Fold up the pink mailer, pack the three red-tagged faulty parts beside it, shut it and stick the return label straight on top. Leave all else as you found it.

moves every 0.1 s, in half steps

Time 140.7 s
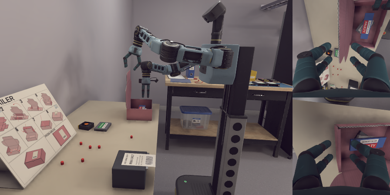C515 R503594607500598479497479402042t519471631i519529631m481529631r481472631e563553665 L478538570472596500596528497042t519529631i519470631m481470631r481530631e532512509

R502562498t500509500i500491500m500491500r500508500 L487548496501500508500t500491500i500509500m500509500r500491500
R502544500t500502500i500498500m500498500r500502500 L489542498t500497500i500504499m500503499r500496499
R502532500t500508498i500488497m500487497r500513497 L491534498t500492498i500515496m500512496r500486496
Rt500505501i500497501m500496501r500503501 L494528499500500502500t500492500i500509500m500509500r500492500
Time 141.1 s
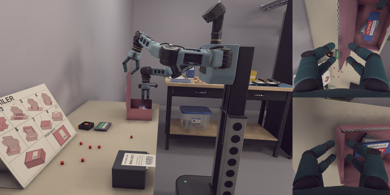C515 R503605607500598479497479402023t519479630i519518630m481519630r481481630e564556664 L475546570468595501595532498025t519522630i519481630m481481630r481519630e532516507

Rt500503501i500498501r500502501 L496524499t500497500i500504500m500504500r500497500
Rt500503501i500499502m500499502r500501502 L498516498t500491498i500512496m500512496r500488496
Rt500505500i500497501m500496501r500503501 Lt500497501i500503501m500502501r500498501
Rt500506500i500496501m500495500r500504501
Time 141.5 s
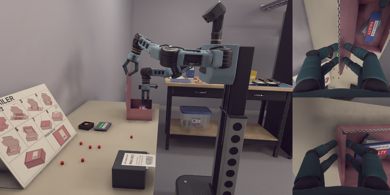C515 R503606607500598479498479402014t519485631i519515631m481515631r481484631e565556664 L474549570468595501595532498005t519513629i519491628m481491628r481510628e532517507

Rt500505500i500495500m500494500r500505500 Lt500499502i500494503m500494503r500506503
Ri500494500m500494500r500505500 Lt500496500
Rt500500499i500496500m500499500r500506500 Lt500495500
Rt500507497i500490496m500490495r500509496 Lt500495500
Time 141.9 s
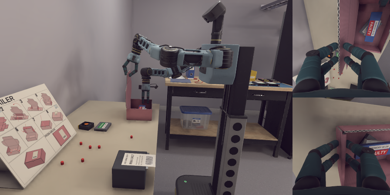C515 R503606607500598479498479402008t519488632i519512632m481511632r481488632e565556664 L474549570468595501595532498008t519510631i519486631m481486631r481515631e532517507

Rt500516492i500478488m500477487r500522488 Lt500495500
Rt500523488i500468479m500467479r500532479 Lt500496498i500506498m500506498r500494498
Rt500522488i500467478m500467478r500532479 Lt500489494i500520491m500519492r500481492
R502498498i500468478 Lt500482490i500531483m500530484r500470484
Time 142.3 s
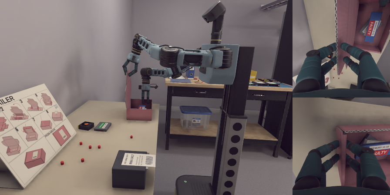C515 R503606607500598479497479402003t519490630i519510631m481510631r481490631e565556664 L474549570468595501595532498002t519506630i519488631m481488630r481513630e532517507

Lt500480487i500530481m500530482r500472482
R502504498 Lt500479487i500528482m500527483r500478486
R504508499 L504498497501500504500t500480488
R504510499 L512500498499500518500m500527483
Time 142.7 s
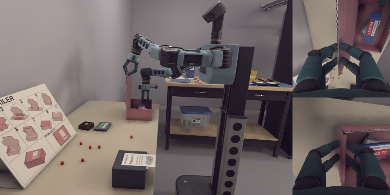C515 R503606607500598479498479402003t519491630i519510631m481510631r481490631e565556664 L474549570468595501595532497000t519505629i519492630m481491629r481504627e532517507

L518504499500500535500
L526508497501500549500e504512446
L528512499502500555500
L526516499502500557500
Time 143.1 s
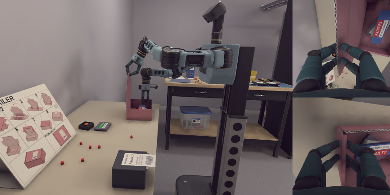C515 R503606607499598479498479402003t519491630i519510631m481510631r481490630e565556664 L477550570448586501586552497000t519505629i519491630m481491630r481504627e532519500

L520520498502500557500
L514526499502500557500t500482490i500529481m500528482r500480488
L506532501502500557500
Rt500520490m500467478 L496540501502500557500i500531480m500530481
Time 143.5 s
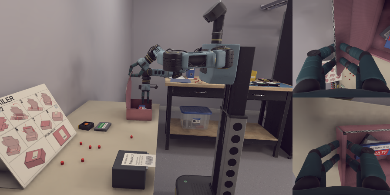C515 R503606607499598479498479402003t518491630i519510631m481510631r481490630e565556663 L479551570425566502566575498000t519503628i519490630m481490630r481503626e534522494

L488548500502500555500
L480556500501500551500t500483490r500480487e504538501
L474560501502500546500e503536508
L470560502501500540500
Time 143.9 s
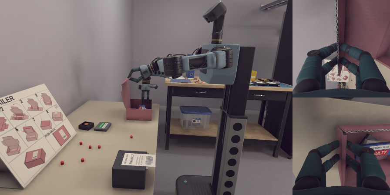C515 R503606607499598479498479402003t518491630i519510631m481510631r481490630e565556664 L476557570409541502541591499000t519503629i519490630m481490630r481503627e534528493

L468560502500500535500i500530481m500529482r500478485
L466560502501500526500
L464558501500500520500
L462558501499502516500
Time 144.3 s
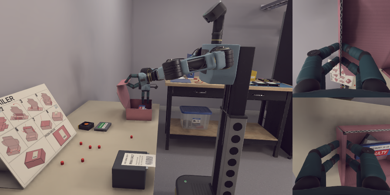C515 R503606607499598479498479402003t518491630i519510631m481510631r481490630e565556664 L471565570403525502525597500000t519504629i519491629m481491629r481504628e535533496

L462558501499502514500i500528483m500528483r500476483
L464560501501500514500
L468558502501500514500e505530528
L476544500500500510500t500480487m500527484r500474481
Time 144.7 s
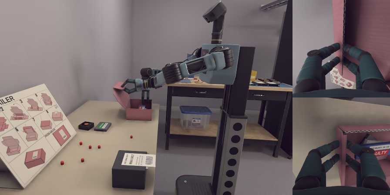C515 R503606607499598479498479402003t518491630i519510631m481510631r481490630e565556664 L465573570401516502516599500000t519505630i519491629m481491629r481505629e536539499

L488530500
hold
hold
Li500527485m500526485r500473480
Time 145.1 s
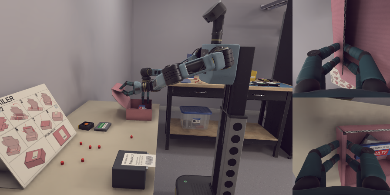C515 R503606607499598479498479402003t519491630i519510631m481510631r481490630e565556664 L463575570401512502512599500000t519505630i519491629m481491629r481505629e536540501

hold
hold
L506504501
L524486500498500488500
L547466500498500480500r500473479
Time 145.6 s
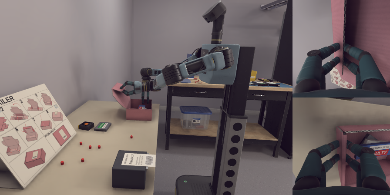C515 R503606607499598479498479402003t519491630i519510631m481510631r481490630e565556664 L464574570401514502514599500000t519505630i519491629m481491629r481505629e536539500

L565450498499500472500
Rt500519491i500467477m500467477 L575444498498500470500e496462466
L581448497498500466500t500479486i500526485m500525486r500472478e496462468
L585452499497500464500e496464476
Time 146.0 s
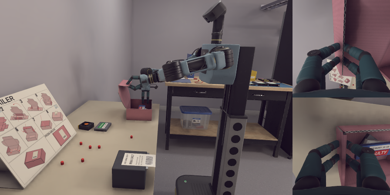C515 R503606607499598479498479402003t519491630i519510631m481510631r481490630e565556664 L476566570404529502529596500000t519505630i519492629m481491629r481505629e535534495

L587458498497500462500e497472484
Rt500515493i500474484m500474484r500524486 L585462499497500464500t500484490i500520490m500519490r500478484e498476488
Rt500505498i500491496m500490496r500509496 L565472498497500474500t500494497i500507497m500507497r500492495
Rt500499500i500501500m500501500r500499500 L538484499499500484500t500501500i500499500m500499500r500501500
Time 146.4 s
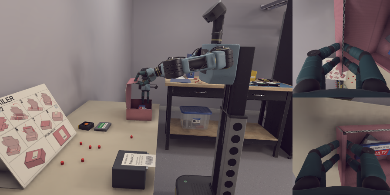C515 R503606607500598479498479402005t519490630i519511631m481511631r481490631e565556664 L488561570411545502545590499000t519506630i519491629m481491629r481506629e535530493

Rt500497500i500503500m500503500r500497500 Lt500503500i500497500m500497500r500503500
Rt500495500i500504500m500504500r500495500 Lt500505500i500495500m500495500r500504500
Rt500482500i500517499m500517499r500483500 Lt500518500i500482501m500482501r500518501
Ri500517499m500517499r500484500 Lt500517501i500481501m500481501r500516502
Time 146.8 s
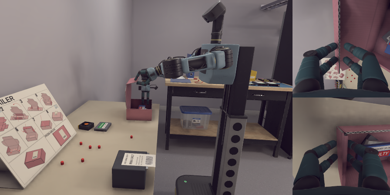C515 R503608607500598479498479402018t519483630i519517631m481517631r481483631e565556664 L489561570412547502547588499013t519513630i519484630m481484630r481512629e535530492

Rt500489501i500512500m500512500r500489500 Li500487501m500487501
Rt500497501i500504500m500504500 Li500496501m500495501r500506501
Li500502500m500502500
Li500503500m500503500
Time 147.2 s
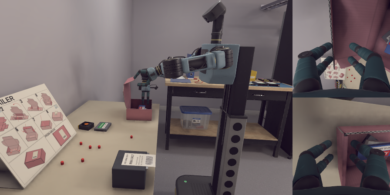C515 R503608607500598479497479402040t519472631i519528631m481528631r481473631e565556664 L489560570412547502547588499036t519525631i519473631m481472631r481524631e535530493

hold
R502492498t500499500i500501500m500502500r500498500 L508498499i500502500r500501500
R502456498 L534486498i500502500
R500418500500502500500t500497500i500503500m500503500r500497500 L560472493502500498500t500502500i500499500m500499500r500503500
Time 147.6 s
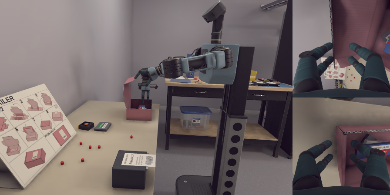C515 R503606607500598479497479402041t519471631i519529631m481529631r481472631e565556664 L490560570412547502547588499035t519525631i519474631m481474631r481525631e535530492

R494398509495518493500 L556466471514502485500
R489402518487536484500t500497500i500503500m500503500r500497500 L533468447527502471500t500505500i500495500m500496500r500504500
R481420528481554475500m500502500 L498480421543504456500i500496500e550492375
R475438531476566470500t500498500i500502500m500502500r500497500 L470492406551504446500t500505500i500495500m500495500r500505500
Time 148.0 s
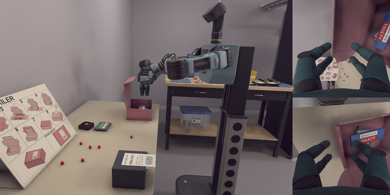C515 R501590610503596472477474406047t519468631i519532631m481532631r481469631e563552665 L496556562420559511560579510043t519530631i519471631m481471631r481529631e538530483

R472448534474570468500i500502500m500502500 L455504400557504443500
R470454534472574469500t500498500i500503500m500503500r500497500 L449512402558504440500t500505500i500495500m500495500r500505500
R472454536472574471500t500498500m500502500 L447520402558504440500r500504500
R472454538472574471500t500497500i500503500m500502500r500497500 L446526404558504440500t500505500i500494500m500495500r500505500
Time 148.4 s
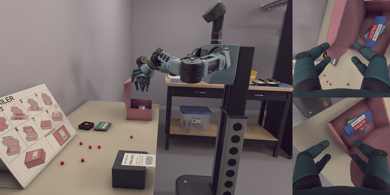C515 R496583615505590457439468428052t519466631i519534631m481534631r481466631e563551666 L488559548443575533582550528053t519535631i519466631m481466631r481534631e551529463

R474452537474574470500t500498500i500502500m500502500r500498500 L446530404560504440500i500496500m500496500r500504500
R475452539474574468500t500498500i500502500m500503500r500498500 L444534405560504440500t500505500i500495500m500494500r500505500
R475450539474574468500m500502500 L441538403560502440500t500503500i500496500r500504500
R474450537472574469500t500498500i500502500m500503500r500498500 L445536409557502445500
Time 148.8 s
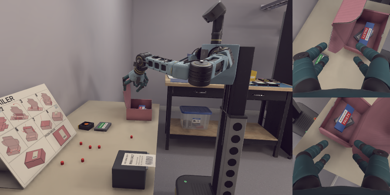C515 R492576619500584445414472458055t519464631i519536631m481536631r481464631e564550668 L481564535466576555592515536062t519539631i519462631m481461631r481538631e558531456

R472452536472574469500i500502500m500502500 L461526434543502459500
R470458534472572469500t500497500i500503500m500502500r500497500e506492513
R467466530473572466500t500498500m500502500 L495504487
R463474529473572466500t500498500i500503500m500502500r500497500
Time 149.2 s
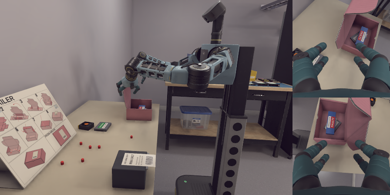C515 R486569625489575434401488503061t519461631i519538631m481538631r481462631e565550670 L476567527480569569593492535063t519540631i519460631m481460631r481539631e557534458

R456484524475572466500m500502500
R453492519477570466500t500499500
R464498513483552475500
hold
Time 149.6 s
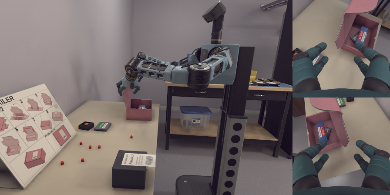C515 R479567628478570432407507537063t519460631i519540631m481539631r481460631e565550670 L476567527480569569593492535063t519540631i519460631m481460631r481539631e558534458

hold
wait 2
R502498500
hold
hold
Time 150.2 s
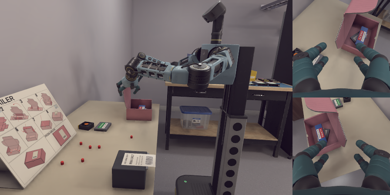C515 R478567628477569432408508539063t519460631i519540631m481540631r481460631e565550670 L476567527480569569593492535063t519540631i519460631m481460631r481539631e558534458

L502498502
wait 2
R494522477500502498500 L490520524500502498500
R484542456499504496500i500499500m500499500r500501500 L480542544501502496500i500501500m500501500r500499500
R477556443501504494500t500505500i500493500m500493500r500508500 L474556558t500495500i500507500m500507500r500493500
